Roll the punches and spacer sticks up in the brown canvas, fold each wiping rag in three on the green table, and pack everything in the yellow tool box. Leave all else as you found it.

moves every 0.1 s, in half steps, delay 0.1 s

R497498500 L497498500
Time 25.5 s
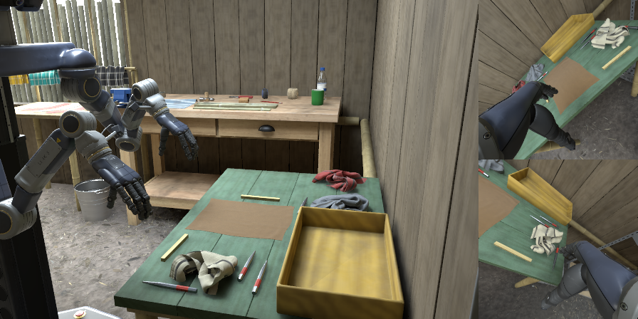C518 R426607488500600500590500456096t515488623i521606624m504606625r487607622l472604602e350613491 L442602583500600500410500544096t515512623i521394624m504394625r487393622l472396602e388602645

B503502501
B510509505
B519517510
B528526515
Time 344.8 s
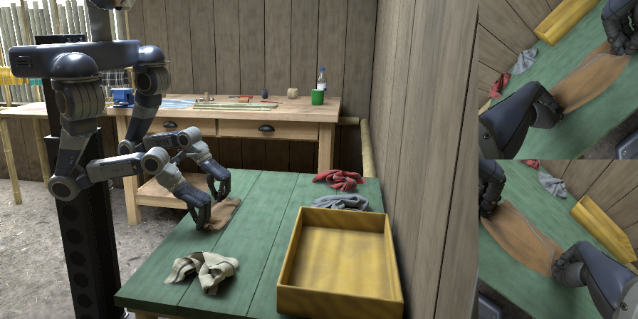C518 R464643538502600503599498487000t515542624i521554626m504544624r488547622l472549609e363612551 L476644586500600496410501543000t512460624i517449626m504451625r488453622l472451609e392614643

R502484499 L503482497
R502484499 L504480499
R502482499 L504480499
R502480499 L504482499
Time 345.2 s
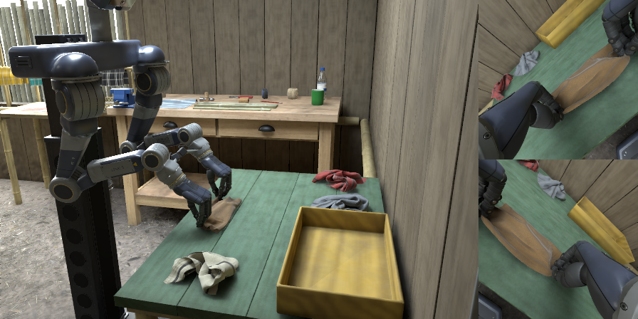C518 R465640538502600503599498487000t515543624i521554626m504544624r488547622l472549609e365613549 L477641586500600496410502543000t512460624i517449626m504451625r488453622l472451609e393615642

R502482499 L503482497
R502482499 L502480499
R502484499 L503482500
R502486499 L503486500
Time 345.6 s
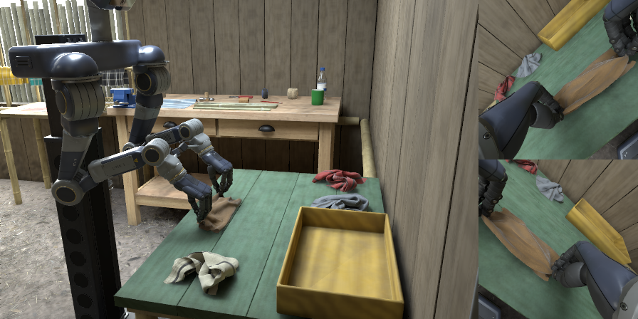C518 R466636538502600503599498487000t515543624i521554626m504544624r488547622l472549609e367614547 L478637585500600496410502543000t512460624i517449626m504451625r488453622l472451609e396616641

L502490499
hold
R497498500
hold
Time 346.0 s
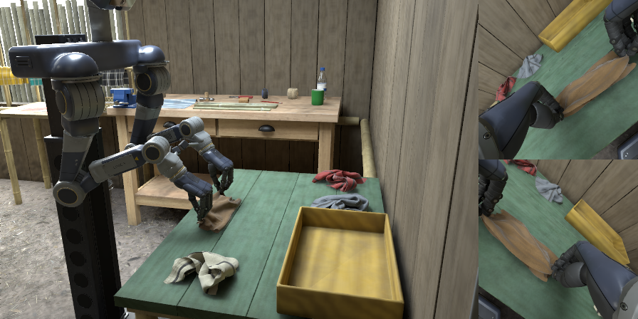C518 R466635538502600503599498487000t515543624i521554626m504544624r488547622l472549609e368615546 L479635585500600496410502543000t512460624i517449626m504451625r488453622l472451609e398617640

hold
hold
R500498500 L498498501
R502496499 L500494500
R506488498501500502500 L506488498501500502500
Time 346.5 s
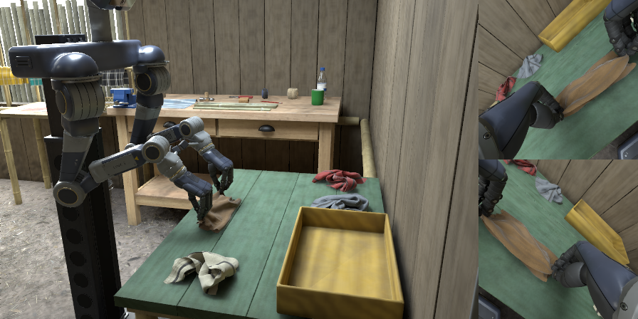C518 R466635538502600503599498487000t515543624i521554626m504544624r488547622l472549609e369615546 L479635585500600496410502543000t512460624i517449626m504451625r488453622l472451609e398617640

R510480496501500504500 L512482495502500506500
R516474494501500507500 L516474494502500506500
R519472491501500507500 L519470494502500506500
R521472490501500507500 L523472493504500505500
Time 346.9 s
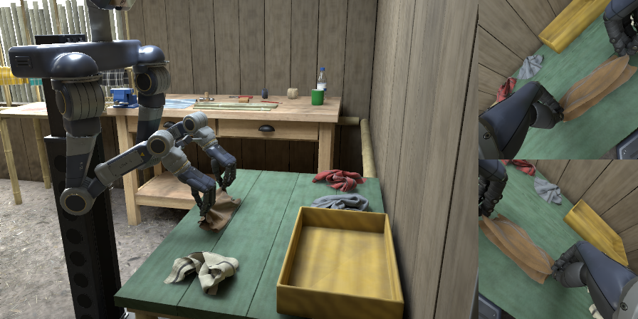C518 R469630537498600504599502487000t515543624i521554626m504544624r488547622l472549609e376619539 L481630584497600497410498543000t512460624i517449626m504451625r488453622l472451609e405619636

R522474492 L526474493504500505500
R526478490 L527478492
R529482493501500502500 L530482492
R530484492 L530486492
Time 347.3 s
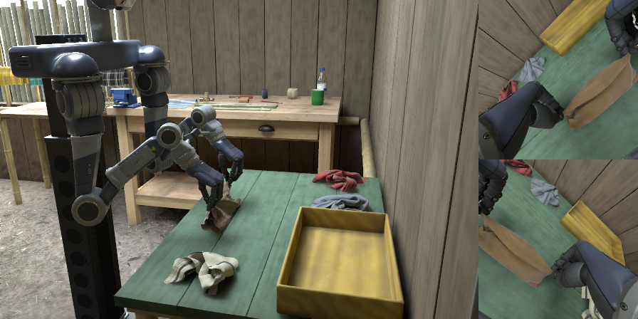C518 R475625534495600504599505487000t515543624i521554626m504544624r488547622l472549609e392620520 L488625582494600499410495543000t512460624i517449626m504451625r488453622l472451609e419621630

R532486491e548490448 L532486491
R532488491 L532488491
R532490491 L533490492
R532496491 L533496492
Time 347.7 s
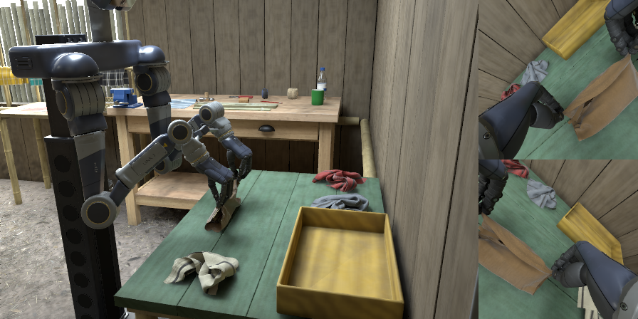C518 R482623532495600504599506487000t515543624i521554626m504544624r488547622l472549609e402618510 L496623580494600499410495543000t512460624i517449626m504451625r488453622l472451609e428620626

R533502490 L533500492
R535504491 L532504491
R535504491 L533506490
R532508491 L533508490
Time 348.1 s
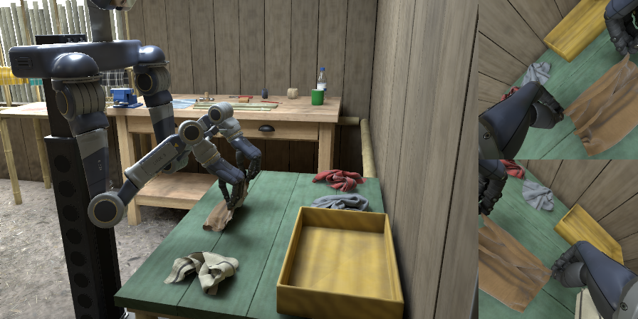C518 R489623530495600504599506487000t515543624i521554626m504544624r488547622l472549609e407616507 L502623578494600500410494543000t512460624i517449626m504451625r488453622l472451609e432620624

R530512492 L530512492
R527516492 L529516493
R526520493 L527518495
R523518493 L523518493
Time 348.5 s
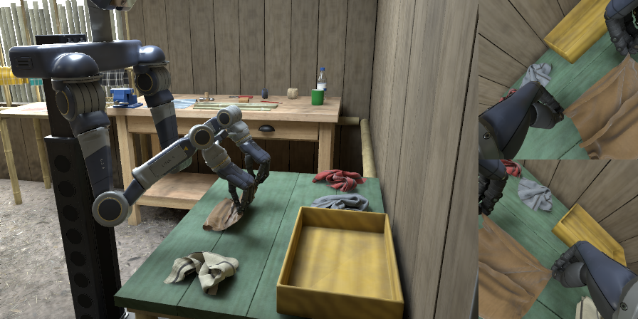C518 R496627528495600504599506487000t515543624i521554626m504544624r488547622l472549609e410615505 L510627576494600499410495543000t512460624i517449626m504451625r488453622l472451609e436619623

R519514494 L517516496
R510508496 L511508498
L504502499
R500500500
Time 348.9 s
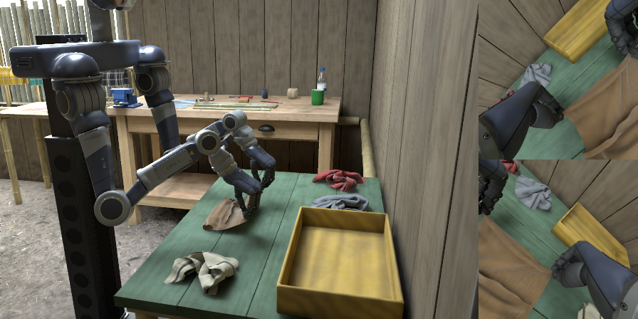C518 R500630527495600504599506487000t515543624i521554626m504544624r488547622l472549609e412614505 L513630575494600499410495543000t512460624i517449626m504451625r488453622l472451609e438618622

hold
hold
L498500501
hold
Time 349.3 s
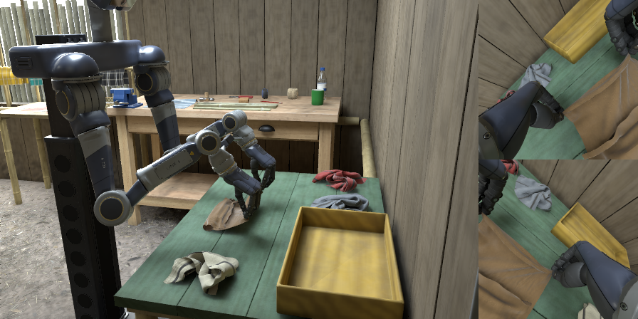C518 R500630527495600504599506487000t515543624i521554626m504544624r488547622l472549609e412614505 L513630575494600499410495543000t512460624i517449626m504451625r488453622l472451609e438618622

hold
hold
hold
hold
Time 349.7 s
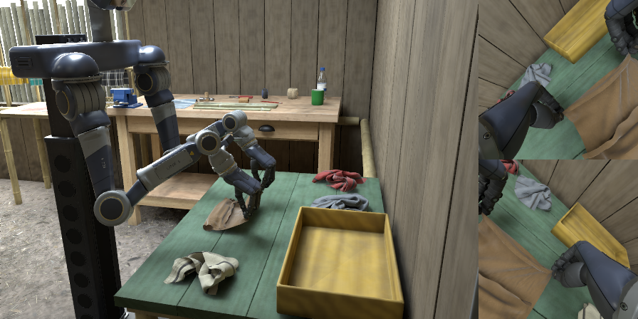C518 R500630527495600504599506487000t515543624i521554626m504544624r488547622l472549609e412614505 L513630575494600499410495543000t512460624i517449626m504451625r488453622l472451609e437618622

hold
hold
hold
hold
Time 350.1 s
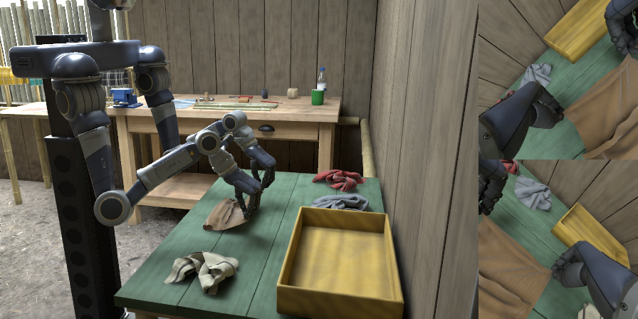C518 R500630527495600504599506487000t515543624i521554626m504544624r488547622l472549609e412614505 L513630575494600499410495543000t512460624i517449626m504451625r488453622l472451609e437618622

hold
hold
hold
hold
